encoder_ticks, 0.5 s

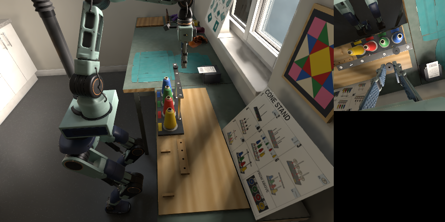R joints -71 30 -75 91 29 81 -4, 473 149 278, 1 0 -100, 4 100 0, 25. Torso joints 278. Base. Camera 352 -696 727, 2 74 -67, 100 -6 -3
1236,2390,1198,3085,2380,2970,2006,25,278,0,0,2048

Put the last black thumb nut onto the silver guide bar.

1259,2318,1235,3125,2309,2937,1775,18,278,0,0,2048
